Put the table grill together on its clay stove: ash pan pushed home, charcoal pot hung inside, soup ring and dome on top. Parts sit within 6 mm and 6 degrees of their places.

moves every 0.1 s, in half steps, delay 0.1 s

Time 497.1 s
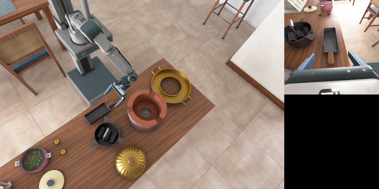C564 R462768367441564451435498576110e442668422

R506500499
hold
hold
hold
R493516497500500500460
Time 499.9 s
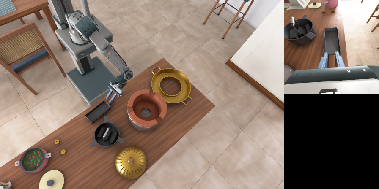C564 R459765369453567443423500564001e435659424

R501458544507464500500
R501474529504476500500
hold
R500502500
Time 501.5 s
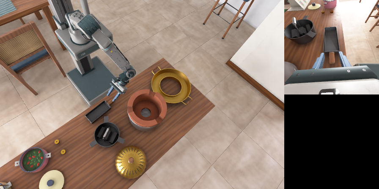C564 R463767371447566446430501571048e439663424

R500498500500500500500
hold
hold
R495516496
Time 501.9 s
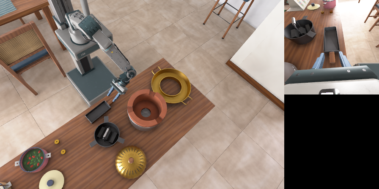C564 R463767370447566447430501571048e440664424

R490534492
R488550488
R487556489
R487548489e502536480
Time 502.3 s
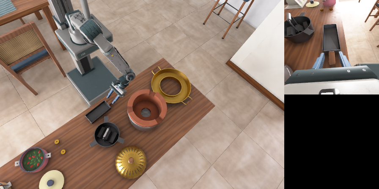C564 R461776368446565447430501571048e442670421

R490536492
R494518494
R499506498
hold
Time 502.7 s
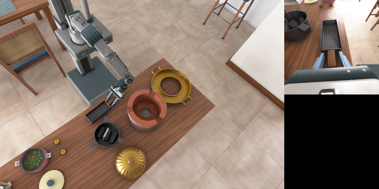C564 R459781367447565447430501571048e442673419

hold
R500500500500502500460
R500500500500502500460
R500500500500500500470
hold
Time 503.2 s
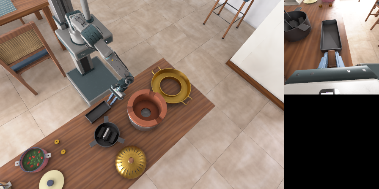C564 R459781367446565447430501572024e442673419

hold
hold
R500486507502494499500
R500470516502486499500
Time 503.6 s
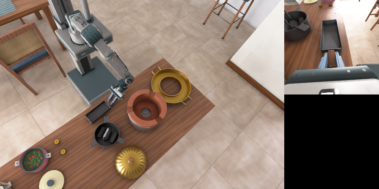C564 R459781367447565447430501571024e442673419

R500456539504476500500
R500454566504468500500
R499454584505464501500
R500458589505464501500e478430546
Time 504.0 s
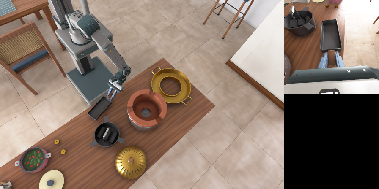C564 R460773377458568439418500557024e438662424

R501468583505464501500
R503476575506464499500
R506482564506464499500
R510488555504464500500
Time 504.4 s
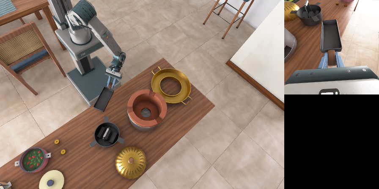C564 R460767393476570433405498533024e434649434

R511494545505462501500
R514498538505462501500
R515500533506464499500
R517504529506464499500
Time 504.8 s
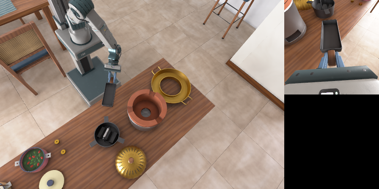C564 R463766403496573432400497503024e431642439

R519504524506464499500
R520506521504462500500
R524506516504462500500
R529506513506462499500
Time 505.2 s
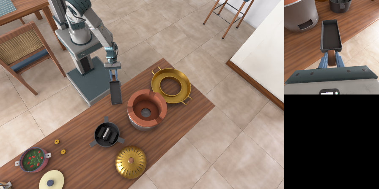C564 R468767408514576436403498476024e428641439

R535508507506464499500
R536508502506464499500
R536508497504468500500
R528504497503476498500
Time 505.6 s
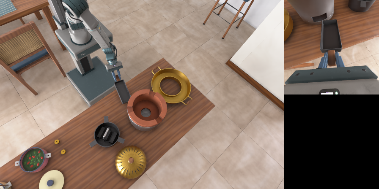C564 R475769408529578445412499452024e425642437

R518502499502486499500
hold
hold
R500498500499500498500
hold
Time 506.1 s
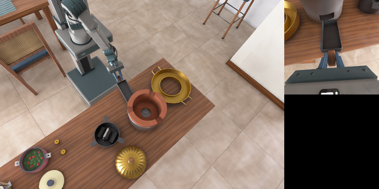C564 R477769408533579448415500447024e424642436

hold
R501500497496498498500
R502498496492496495500
R506498494
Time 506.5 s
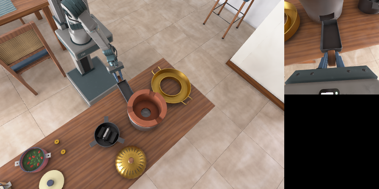C564 R477769408534578447416500446024e423642435

R509496492
R511494491
R511490491
R512488493
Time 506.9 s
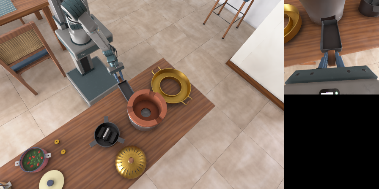C564 R479769406536576446416500445024e424643434

R515488493
R515490493
R515492493
R514498492496500498500
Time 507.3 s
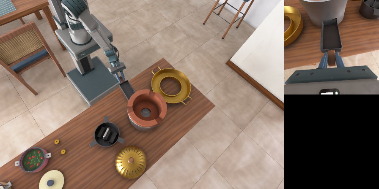C564 R482766405536576446416500445024e424642436

R513504490495498496500
R507514484491492493500
R499522479488488491500
R496530470486484488500
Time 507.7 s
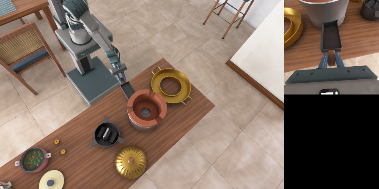C564 R484768403537575445417500444024e425644434

R499534463486482488500e466562427
R508532463487484489500e445576416
R520524460488490491500e418592409
R539514449491494493500e440576435
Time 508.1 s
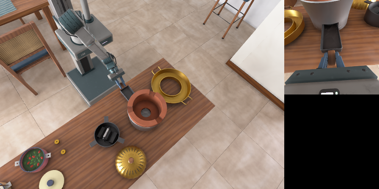C564 R484774394550564442424500435024e414662414

R554506435e484544470
R565504426e521520492
R567504425e533520497
R559504432e531518498
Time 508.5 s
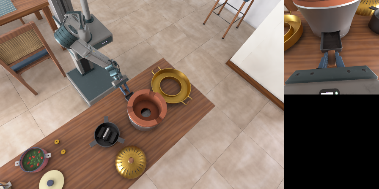C564 R493776382551562440424500435024e413668411

R550504447e527516498
R534506463e520514498
R523506477e512512497
R513508487
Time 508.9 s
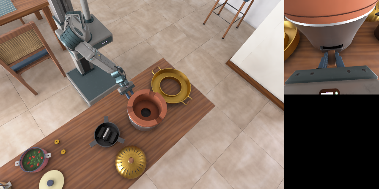C564 R503775370552561440424500435024e419671410

hold
hold
R503508501503498501524
hold
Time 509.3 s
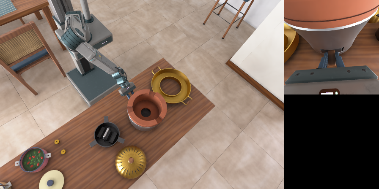C564 R504775369551561440424500435024e419671410

hold
hold
hold
hold
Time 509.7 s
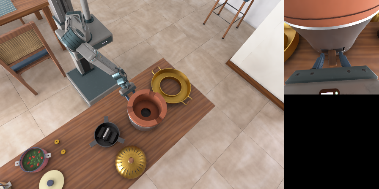C564 R505776369552562441425500434048e419672410

R488490512502504499500
R478478522504510495500
R472468524508518490500
R471466517512526486500
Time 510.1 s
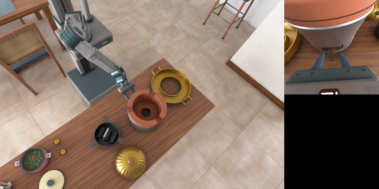C564 R502774372551562440422503437048e418670411

R467458511515530482500
R462452506515532482500
R456454501515532482500
R452460498515532482500
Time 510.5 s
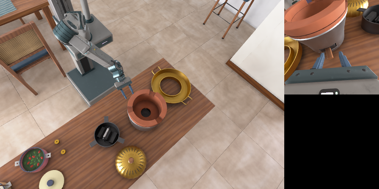C564 R493764374545563436411521459048e410661414

R449466496515532482500
R443470494515532482500
R440474494516532484500
R439472492516530484500e449476516
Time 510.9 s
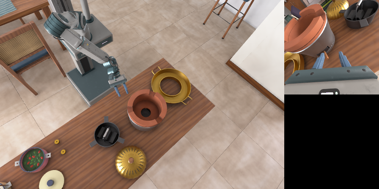C564 R484758373539564434409535479048e403656416

R439470492515530482500e446476518
R439470492513530483500e449474524
R446474495512526486500
R457478495510520489500
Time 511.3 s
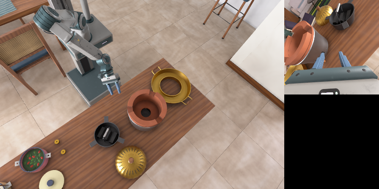C564 R471752372533566433412547503048e392651420

R475488497
R493496500502504499500
hold
hold
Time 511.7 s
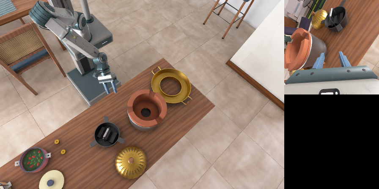C564 R467750372531567433414550510048e388648424

B501500499
B508500494
B520500485
B535499473
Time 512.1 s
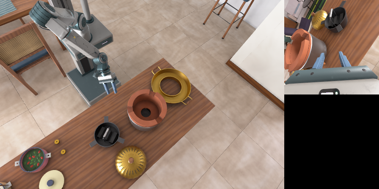C564 R467750370531567433414550511048e389648423

R500504496 B548498463
R498502497 B558498456
B563497454
B563497453
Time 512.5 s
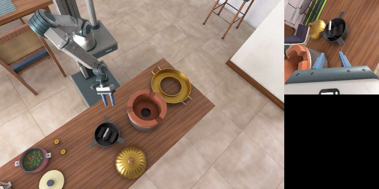C564 R464750346523567430416550520048e392648409

B559497455
B551498463
B541499471
B527499482
